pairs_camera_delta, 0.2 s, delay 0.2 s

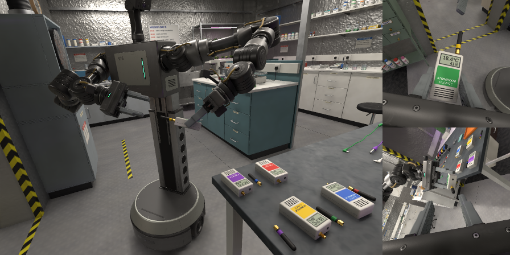R -159 -70 609, 96 26 -12, -28 91 -30, 47. L -4 -14 584, -75 66 8, 7 -4 100, 44. Camera 1223, -7 -93 -35

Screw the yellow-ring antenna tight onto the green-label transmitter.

R: position x=-38 y=-52 z=-12 rotation rx=+0.0 ry=-0.2 rz=-0.1 grip=+1 | L: position x=+53 y=+9 z=-11 rotation rx=+2.7 ry=-16.1 rz=-5.0 grip=-10
